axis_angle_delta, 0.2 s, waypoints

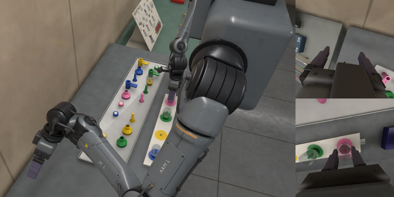R 157 -359 66, 0 0 -100, 0 -100 0, 41. L 502 298 221, 33 35 -88, 16 -94 -31, 94. Base. Camera 100 701 1010, 12 -72 -68, -96 -25 9

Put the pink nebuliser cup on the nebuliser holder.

right position: 0.0 0.0 -1.2; gripper: 3.1
left position: 0.0 -0.1 0.0
base: 0.0 0.0 0.0
